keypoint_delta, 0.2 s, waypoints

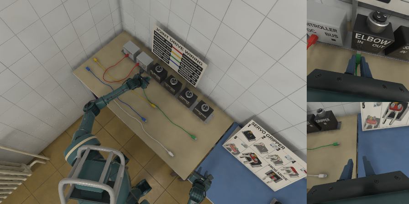R 339 1332 70, 39 71 58, 83 0 -55, 30. L 4 1414 714, 49 69 53, 73 1 -68, 15. Base. Camera 2262, 3 93 35, 100 -3 0

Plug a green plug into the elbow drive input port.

R500500500 L500500500489500510511501489 B500500500
